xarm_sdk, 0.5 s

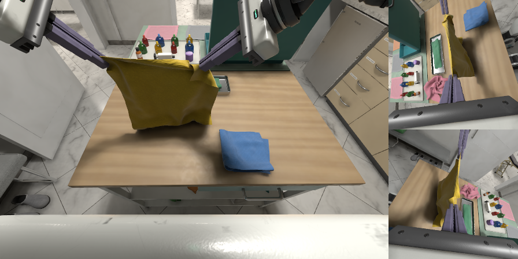R 502 -30 1095, 28 65 -71, 93 1 37, 2. L 500 238 1104, 35 -37 -86, -93 -1 -37, 2. Base. Head 0 55. Camera 142 0 1310, 57 0 -82, 0 -100 0
right.set_servo_cartesian([502.4, -29.6, 1095.3, 152.4, -36.7, 107.8])
right.set_gripper_position(13)
left.set_servo_cartesian([500.5, 237.6, 1104.1, -156.9, -20.3, -98.0])
left.set_gripper_position(13)
base.move(0.0, 0.0, 0.0)
head.move(-0.1, 55.1)

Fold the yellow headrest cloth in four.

right.set_servo_cartesian([451.5, -30.8, 1062.3, 156.3, -37.6, 105.4])
right.set_gripper_position(16)
left.set_servo_cartesian([449.5, 237.5, 1072.5, -159.9, -20.6, -96.9])
left.set_gripper_position(0)
base.move(-0.1, 0.0, 0.0)
